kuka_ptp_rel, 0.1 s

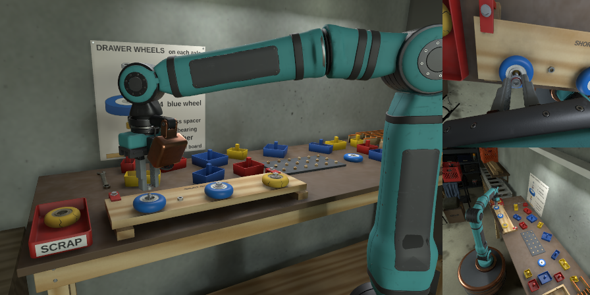R joints -48 -3 103 0 80 -143, 436 415 100, 0 0 -100, 18 -98 0, 21. Base. Camera -185 670 345, 78 -58 -24, -59 -80 1

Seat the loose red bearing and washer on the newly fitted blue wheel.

PTP_REL {A1 0.02, A2 0.03, A3 0.33, A4 0.00, A5 -0.36, A6 -0.02}
GRIP(10.8)
